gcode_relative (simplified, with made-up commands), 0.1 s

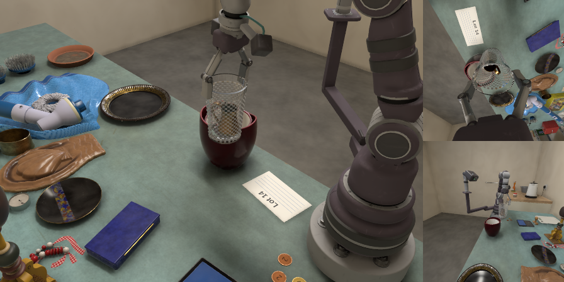R 233 -149 242, 9 -9 -99, 73 68 1, 72. Camera 231 424 550, 4 -80 -60, -100 -4 -1

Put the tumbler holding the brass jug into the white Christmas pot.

G91 G1 X-0.6 Y-18.9 Z-2.0 A0.0 B0.0 C0.0 S63.9
